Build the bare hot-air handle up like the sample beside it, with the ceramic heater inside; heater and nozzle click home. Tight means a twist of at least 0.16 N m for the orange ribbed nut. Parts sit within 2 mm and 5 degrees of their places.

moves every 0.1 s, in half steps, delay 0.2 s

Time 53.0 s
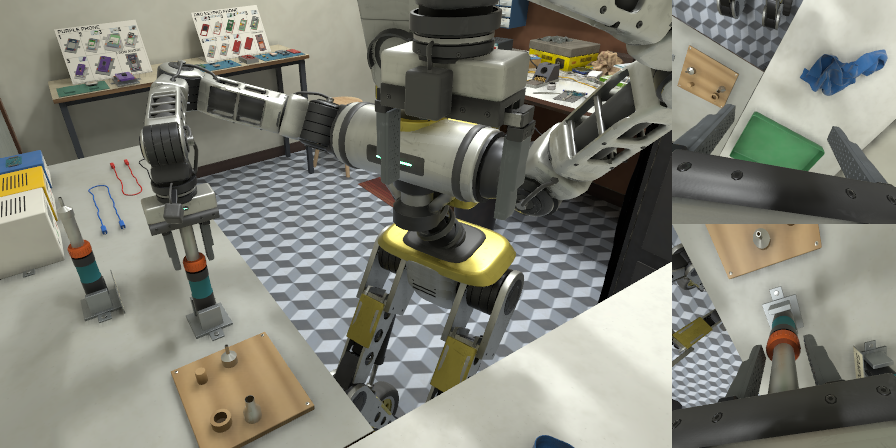C531 R434620425500600500410500456045e420562496 L524555353500600500575500434110e588529370

R500500500500582500500
R500500500500588500500e504488501
R500500500500588500500
R500500500500588500500
R500500500500590500500
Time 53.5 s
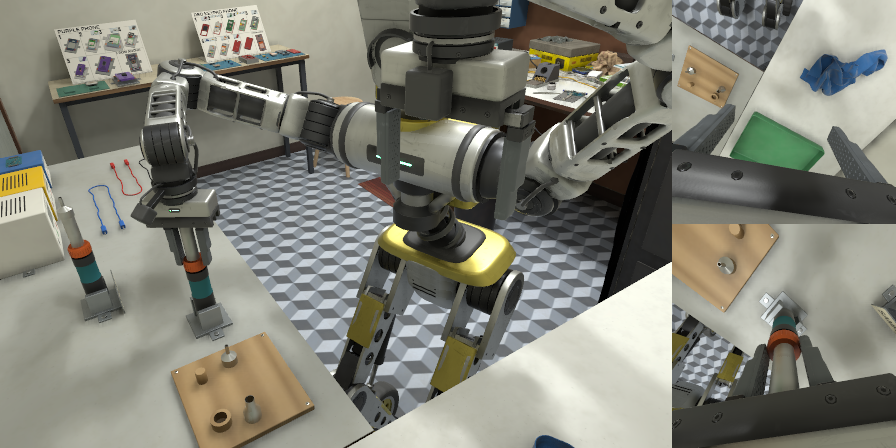C531 R434620425500600500401500517037e421560496 L524555353500600500575500434110e588529370

R500500500500590500500e506486499
R500500500500588500500
R500500500500588500500
R500498500500590500500
R500498500500588500500e506486499
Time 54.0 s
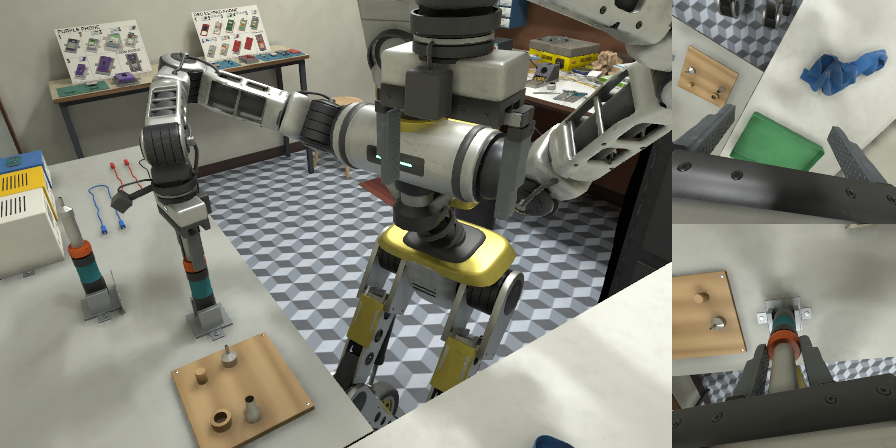C531 R434620425500600500447500585037e422557496 L524555353500600500575500434110e588529370

R500498500500584500500
R500498500500580500500
R500500500500574500500
R500500500500562500500
R498500499500552500500
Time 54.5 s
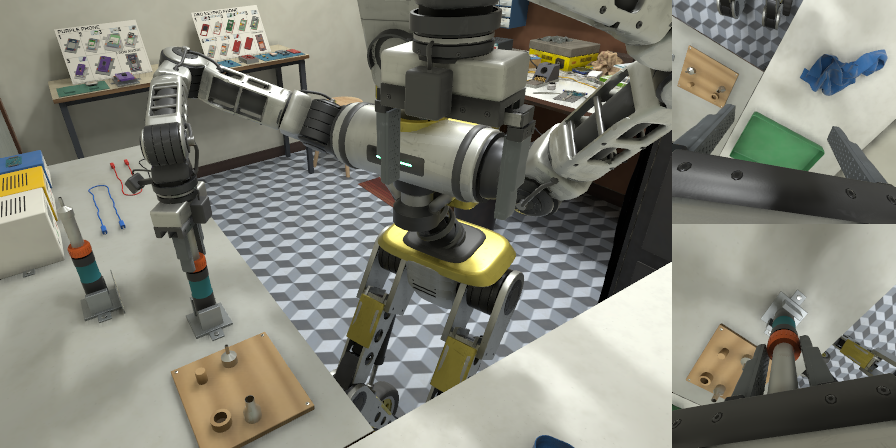C531 R434620425500600500528500596037e423554496 L524555353500600500575500434110e588529370

R498500499500532500500e504490498
hold
R500500500500504500500
hold
R500500500500502500511
